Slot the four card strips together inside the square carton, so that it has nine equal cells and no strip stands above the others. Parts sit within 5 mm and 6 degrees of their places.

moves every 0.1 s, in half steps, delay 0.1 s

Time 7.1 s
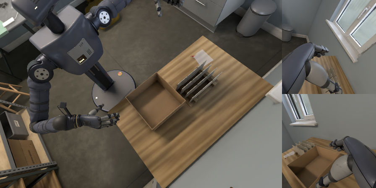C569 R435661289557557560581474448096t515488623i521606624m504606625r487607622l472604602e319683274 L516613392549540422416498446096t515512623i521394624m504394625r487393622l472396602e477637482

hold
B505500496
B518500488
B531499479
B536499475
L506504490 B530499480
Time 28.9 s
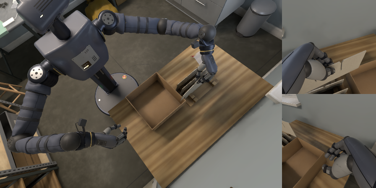C569 R452663266536574556584500446018t515530624i521563625m504563625r488564622l472566609e335648250 L547668325462586466437503577000t516461625i521447626m505448625r487450622l473451609e510664417

L399496458501494502500
L398496456500494500500
L397496459500492500500
L397496459501492502500
L399496458501494502500
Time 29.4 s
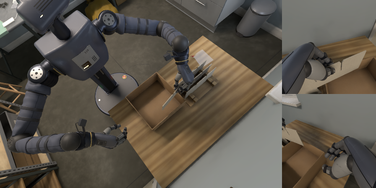C569 R452663266536574556584500446018t515530624i521563625m504563625r488564622l472566609e335648250 L520667314465586464431502573000t516461625i521447626m505448625r487450622l473451609e508668417

L404498459500496500500
L413502463500496500500
L435508474500496500500
L462514485
L483512494
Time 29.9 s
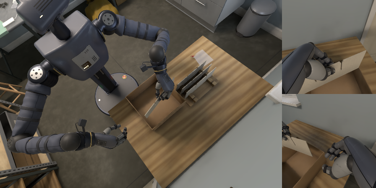C569 R451663266536574556584500446018t515530624i521563625m504563625r488564622l472566609e335648250 L498668304467587463428502570000t516461625i521447626m505448625r487450622l473451609e507671407

L495504498499500503500
hold
L501500502500500500500
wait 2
L500500500
hold
L500502500
L500514500496500497500
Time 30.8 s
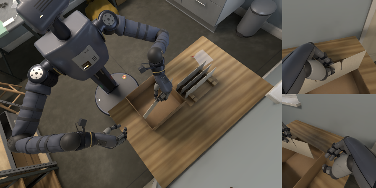C569 R452663266536574556584500446018t515530624i521563625m504563625r488564622l472566609e335648250 L496669304466586462428502569000t516461625i521447626m505448625r487450622l473451609e507673406

L500530500493500495500
L501540502
L501546502496502497500
L500562500499508498500
L498580501499514498500
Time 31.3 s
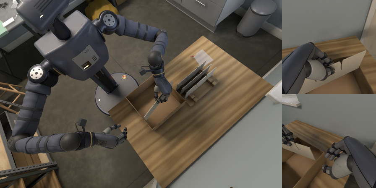C569 R452663266536574556584500446018t515530624i521563625m504563625r488564622l472566609e335648250 L497677304468586459429507570000t516461625i521447626m505448625r487450622l473451609e505677411

L499592503499518498500e484524537
L499590503499518498500e484520534
L499570503498514501500
L498548501498508501500
L500524500499504498500
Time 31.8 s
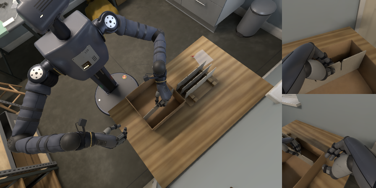C569 R452663266536574556584500446018t515530624i521563625m504563625r488564622l472566609e335647250 L496699304463586464440508579000t516461625i521447626m505448625r487450622l473451609e500683419

hold
hold
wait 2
L498502501
L498504501
hold
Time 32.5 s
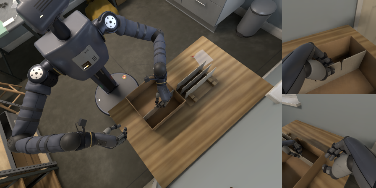C569 R452663266536574556584500446018t515530624i521563625m504563625r488564622l472566609e335648250 L496702304463586464441508580000t516461625i521447626m505448625r487450622l473451609e499684420

L499502498
hold
L496504497
hold
L497504499
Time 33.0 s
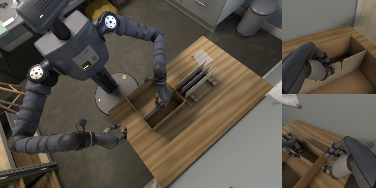C569 R452663266536574556584500446018t515530624i521563625m504563625r488564622l472566609e335648250 L495703304463586464441508580000t516461625i521447626m505448625r487450622l473451609e499685420

L497504499
L497504499
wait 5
Lt500495499i500503499r500501500
Lt500501500i500501500m500501500r500501500
Lt500501500i500498500m500498500r500498500l500498500
Lt500503500i500497500m500497500r500496500l500497500
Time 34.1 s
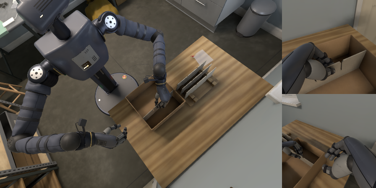C569 R452663266536574556584500446018t515530624i521563625m504563625r488564622l472566609e335648250 L495704304463586464441508580000t516462625i522446626m505448625r487450622l473451609e499685419

Lt500503500i500495500m500495500r500495500l499495500
Lt500507499i500489499m500492500r500488500l500488500
Lt500507499i500486500m500492500l500490500
Lt500504499i500492498l500493500
Li500497499l500494500
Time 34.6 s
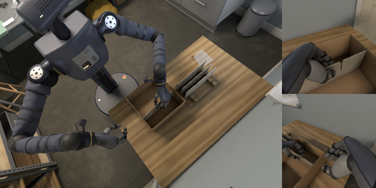C569 R452663266536574556584500446018t515530624i521563625m504563625r488564622l472566609e335648250 L495704304463586464441508580015t516469624i521439626m505439625r487439622l473440609e499685419

Li500501499
Li500501500
hold
Lt499499500
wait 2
L500486500
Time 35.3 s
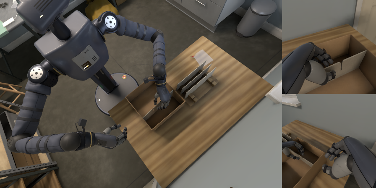C569 R452663266536574556584500446018t515530624i521563625m504563625r488564622l472566609e335648250 L495704304463586464441508580018t515470624i521437625m505437625r487436622l473434609e499685419

L500468500
L499450503
L503438505
L524432514
L549438526
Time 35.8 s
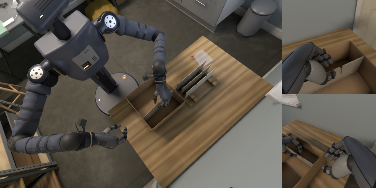C569 R452663266536574556584500446018t515530624i521563625m504563625r488564622l472566609e335648250 L495694304463586464441509580018t515469624i521437625m505437625r487436622l473434609e501682418

L571460538
L586486544502500499500
L592498547
L593500549
L592500550
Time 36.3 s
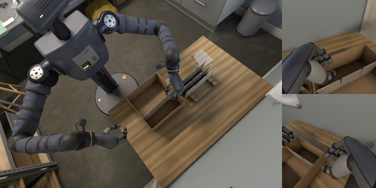C569 R452663266536574556584500446018t515530624i521563625m504563625r488564622l472566609e335648250 L515685314464586465441508580018t515469624i521437625m505437625r487436622l473434609e505674426

L591500548502498499500
L591502548
L591500548501500497500
L592500547
L591502548
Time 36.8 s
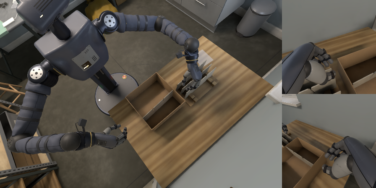C569 R452663266536574556584500446018t515530624i521563625m504563625r488564622l472566609e335648250 L540686328464587465441508580018t515469624i521437625m505437625r487436622l473434609e505670430

L584506545
L574510539502500499500
L554514527
L532516517
L513512507501498497500
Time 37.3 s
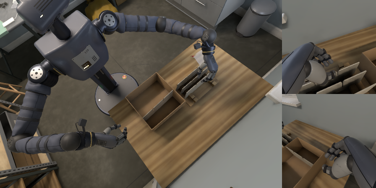C569 R452663266536574556584500446018t515530624i521563625m504563625r488564622l472566609e335648250 L561688339464587466441508581018t515469624i521437625m505437625r487436622l473434609e507668426

hold
hold
hold
hold
L500516500
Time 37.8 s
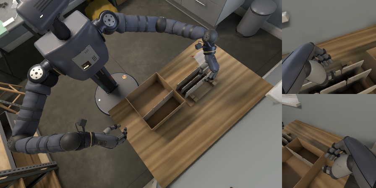C569 R452663266536574556584500446018t515530624i521563625m504563625r488564622l472566609e335648250 L563689339466587466441508580018t515469624i521437625m505437625r487436622l473434609e507668426

L500532500
L500544500
L501546502
L501544502501500502500
L500534500e498504501
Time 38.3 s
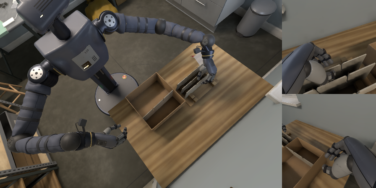C569 R452663266536574556584500446018t515530624i521563625m504563625r488564622l472566609e335648250 L563699340465587466441508580018t515469624i521437625m505437625r487436622l473434609e506671426

L497518499e499502503
L498504501e499502503
L500500500
hold
hold
hold
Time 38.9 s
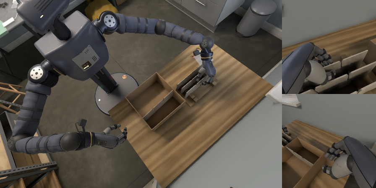C569 R452663266536574556584500446018t515530624i521563625m504563625r488564622l472566609e335648250 L563702339465587466441507580018t515469624i521437625m505437625r487436622l473434609e505672426

Lt500496500i500505500m499505500r500507499l500505500
hold
Li500505500m500505500r501506500l500505500
Lt500497501i500506500m500506500r501505500l500505500
Lt500497500i500505500m500505500r500505500l500505500
Lt500496500i500506500m500506500r500505500l500505500
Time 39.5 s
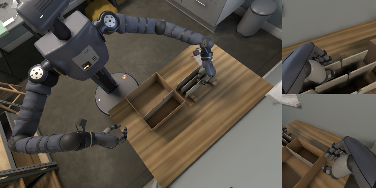C569 R452663266536574556584500446018t515530624i521563625m504563625r488564622l472566609e335648250 L563702339465587466441507580008t515465624i521443626m504443626r488444622l472441609e505672426

Lt500495500i500505500l500505500
Lt500495500i500501499m500501499r500501500
Lt500498500i500504499m500502499r500501499l500505500
Lt501495497i499506497m500504498r500502499
Lt501493497
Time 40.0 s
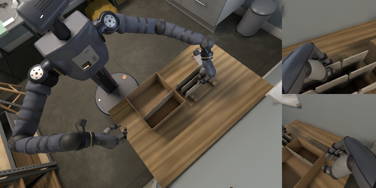C569 R452663266536574556584500446018t515530624i521563625m504563625r488564622l472566609e335648250 L563702339465587466441508580000t515462625i521447626m504447626r487448622l472448609e505672425

hold
Li500503499m501501500l501501500
L499492503
L499476503
L500450500
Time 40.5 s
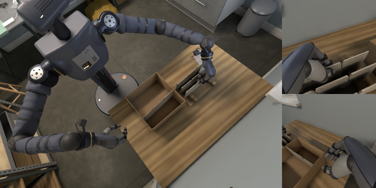C569 R452663266536574556584500446018t515530624i521563625m504563625r488564622l472566609e335648250 L563701340465587466441507580000t515463625i521449626m504448626r487449621l472451609e506672426

L500428500
L500410500
L499398498
L484398495
L457410489500498500500
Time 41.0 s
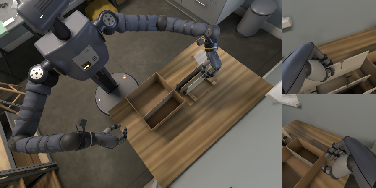C569 R452663266536574556584500446018t515530624i521563625m504563625r488564622l472566609e335648250 L562679339465587466441508580000t515463625i521449626m504449626r487449621l473451609e508665425

L430438484500496500500
L406470479501494502500e490494544
L395490476501494502500e487498546
L391496473501496502500e488498536
L391498473501496502500
